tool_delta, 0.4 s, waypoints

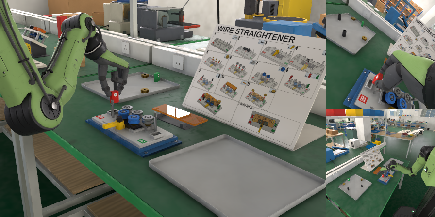R -144 330 1016, 0 100 0, 78 0 63, 9, tips 15 30 124, 15 64 125, 7 44 63, -10 42 56. Base. Camera 423, 0 35 94, 100 -1 0

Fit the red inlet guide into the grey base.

R501499511500500499491t502519494i503482494m500500500r500500500 B500500500
